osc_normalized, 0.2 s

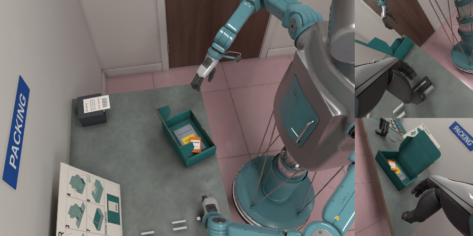R 387 -301 143, 4 -4 -100, 87 50 1, 57, tips 15 11 125, 21 83 125, 4 83 125. L 491 228 41, 5 -1 -100, 5 100 -1, 52, tips 15 -13 124, 21 -80 125, 4 -81 125. Base. Camera 649 545 1211, -9 -54 -84, -98 19 -2

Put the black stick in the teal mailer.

[0.000, 0.000, 0.000, 0.000, 0.000, 0.000, -0.18, 0.000, 0.000, 0.000, 0.000, 0.000, 0.000, 0.000, 0.000, 0.000, 0.001, 0.001, -0.077, 0.000, 0.000, 0.000, 0.09, 0.001, -0.007, 0.000, 0.000, 0.014, 0.000, 0.000, 0.012, 0.000, 0.000, 0.000, 0.000]
